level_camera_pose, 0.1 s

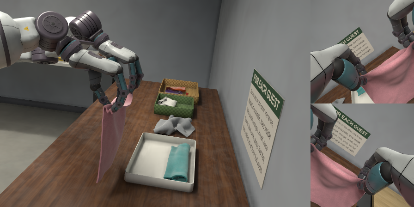R -97 288 782, 25 97 -4, 96 -25 -8, 2, tips 22 46 153, 29 69 154, 6 68 154. L -68 288 957, 25 97 -4, -94 25 22, 0, tips 22 -48 152, 30 -69 155, 6 -67 154. Base. Camera 1402, 3 33 94, 100 -9 0
R476572446525597496596475492002t500500500i500500500m500500500 L483572489525597496406525522000t500500500i500500500m500500500 B500500500

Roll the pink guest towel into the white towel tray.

R479572451525597495596474492000t501511496i500492497m500497499 L486572494525597496406526522000t500489496i499509497m500503498
